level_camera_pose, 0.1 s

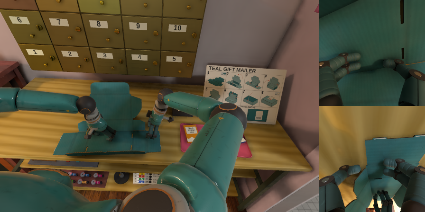R -28 636 527, -31 95 -2, 5 0 -100, 46, tips 0 -32 129, 12 31 131, -12 31 131. L -248 647 495, 7 99 13, -96 3 29, 45, tips 0 32 129, 12 -31 130, -12 -31 131. Base. Camera 651, 3 66 75, 100 -4 0
R493659382469595498505500400046t500500500i500500500m500500500 L438662374507599513404503529045t500500500i500500500m500500500 B500500500

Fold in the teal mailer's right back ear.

R493660383468595499504500400046t500500501 L437664373506599513404502529053t500503502i500490505m500501500
